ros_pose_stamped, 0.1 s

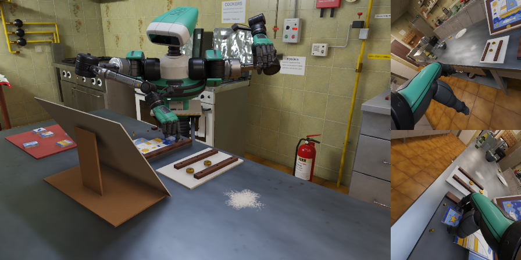R 509 -1 37, 0 3 -100, 72 70 2, 30, tips 15 15 124, 15 75 126, 7 45 63, -10 43 55, -22 42 51. L 379 366 307, 16 0 -99, -99 0 -16, 96, tips 15 12 123, 21 -106 124, 4 -106 125, -13 -107 122, -28 -104 102. Base. Camera 1627 68 468, -94 2 -34, 3 100 -1
right_pose: {position: {x: 0.5085, y: -0.0012, z: 0.0372}, orientation: {x: -0.389, y: -0.921, z: -0.015, w: 0.006}}
right_gripper: {position: 0.0299}
right_thumb: {thumb_x: 0.0147, thumb_y: 0.0150, thumb_z: 0.1242}
right_index: {index_x: 0.0149, index_y: 0.0748, index_z: 0.1255}
right_middle: {middle_x: 0.0066, middle_y: 0.0450, middle_z: 0.0630}
right_ring: {ring_x: -0.0101, ring_y: 0.0433, ring_z: 0.0554}
right_little: {little_x: -0.0219, little_y: 0.0416, little_z: 0.0507}
left_pose: {position: {x: 0.3790, y: 0.3659, z: 0.3070}, orientation: {x: -0.706, y: 0.703, z: -0.055, w: 0.056}}
left_gripper: {position: 0.0960}
left_thumb: {thumb_x: 0.0150, thumb_y: 0.0120, thumb_z: 0.1231}
left_index: {index_x: 0.0211, index_y: -0.1057, index_z: 0.1242}
left_middle: {middle_x: 0.0040, middle_y: -0.1062, middle_z: 0.1253}
left_ring: {ring_x: -0.0125, ring_y: -0.1069, ring_z: 0.1215}
left_little: {little_x: -0.0281, little_y: -0.1044, little_z: 0.1022}
base: {forward: 0.0000, left: 0.0000, turn_left: 0.000}

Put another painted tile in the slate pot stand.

right_pose: {position: {x: 0.5093, y: -0.0001, z: 0.0378}, orientation: {x: -0.389, y: -0.921, z: -0.014, w: 0.006}}
right_gripper: {position: 0.0156}
right_thumb: {thumb_x: 0.0147, thumb_y: 0.0189, thumb_z: 0.1242}
right_index: {index_x: 0.0149, index_y: 0.0718, index_z: 0.1255}
right_ring: {ring_x: -0.0102, ring_y: 0.0436, ring_z: 0.0552}
right_little: {little_x: -0.0214, little_y: 0.0416, little_z: 0.0507}
left_pose: {position: {x: 0.3792, y: 0.3658, z: 0.3070}, orientation: {x: -0.706, y: 0.703, z: -0.055, w: 0.056}}
base: {forward: -0.0001, left: -0.0002, turn_left: 0.000}
